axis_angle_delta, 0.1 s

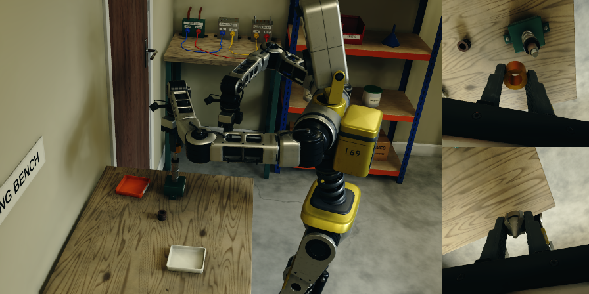R 374 -29 1055, 0 0 -100, 8 -100 0, 25. L 513 96 1056, -1 0 -100, -19 -98 0, 29. Base. Camera -158 1490 1927, 30 -82 -49, -93 -37 6

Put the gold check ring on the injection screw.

right position: 0.0 0.0 0.1; gripper: 0.0
left position: 1.5 -2.4 -0.1; rotation: -0.54 -0.83 -0.11 0.5; gripper: 1.9
base: 0.0 0.0 0.0
